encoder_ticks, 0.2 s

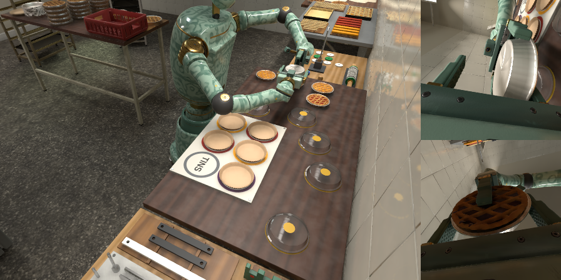R joints 77 38 -74 93 -24 44 74, 538 6 178, 1 100 7, -100 1 -1, 106. L joints 113 37 -119 94 22 49 132, 542 3 201, 0 -100 0, 0 0 -100, 84. Torso joints 244. Base. Camera 699 -1275 790, -33 68 -66, 90 44 0
2929,2481,1201,3104,1769,2545,2885,106,3333,2467,695,3115,2302,2608,3549,84,244,0,0,2048

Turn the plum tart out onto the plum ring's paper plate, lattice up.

2957,2487,1199,3120,1774,2531,2918,105,3332,2467,696,3116,2302,2607,3547,84,244,0,0,2048
